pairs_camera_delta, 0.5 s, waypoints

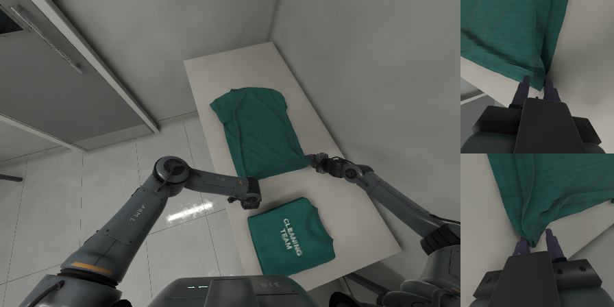R 460 35 877, -7 -15 99, -27 -95 -16, 35. L 83 153 829, 2 -18 98, 26 95 17, 32. Base. Camera 864, 0 -36 -93

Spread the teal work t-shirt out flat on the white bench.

R: position x=+29 y=-9 z=-62 rotation rx=-3.1 ry=-1.3 rz=+5.0 grip=+3 | L: position x=-21 y=+3 z=-66 rotation rx=-2.3 ry=+2.2 rz=-3.0 grip=+8 | base forward=+0 left=+0 turn_left=+0.0
